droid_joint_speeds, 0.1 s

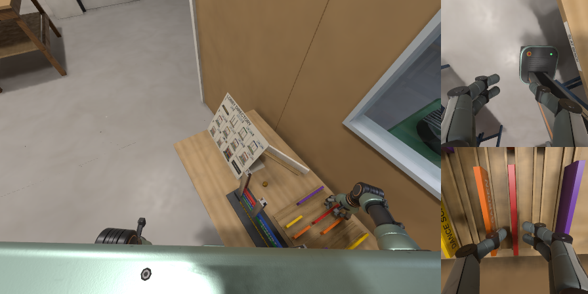R joints 2 34 53 40 -61 -54, 346 -540 74, 0 0 -100, 86 52 0, 26, tips 0 -22 146, 12 21 146, -12 21 146. L joints -51 4 139 1 -87 91, 152 252 241, 0 3 -100, -4 -100 -3, 49, tips 0 34 146, 12 -32 146, -12 -32 146. Torso joints 923. Base. Camera 121 0 943, 55 1 -83, 2 -100 0

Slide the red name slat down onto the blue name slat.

[0.39, -0.16, -0.81, -0.05, 0.35, -0.39, 0.83, 0.000, -0.006, 0.010, 0.000, 0.000, 0.000, 0.000, -0.013, 0.000, -0.01, 0.00, 0.00, 0.00, 0.01, 0.00, 0.61, 0.000, 0.000, 0.000, 0.000, 0.000, 0.000, 0.000, 0.000, 0.000, 0.000, 0.000, 0.000, 0.00]
